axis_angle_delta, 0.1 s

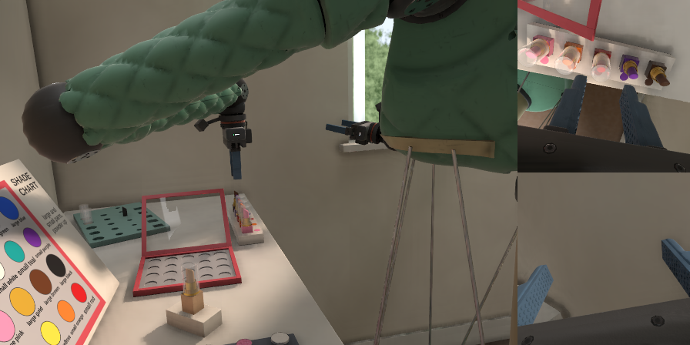R 510 -449 1004, 99 -2 17, -2 -100 1, 110. L 568 46 932, 0 0 -100, 71 -70 0, 35. Base. Camera -110 883 1155, 57 -79 -20, -82 -58 -5

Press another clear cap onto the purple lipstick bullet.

right position: 0.0 0.0 0.0
left position: 2.9 1.3 3.7; rotation: 0.58 0.73 0.37 0.2
base: 0.0 0.0 0.0
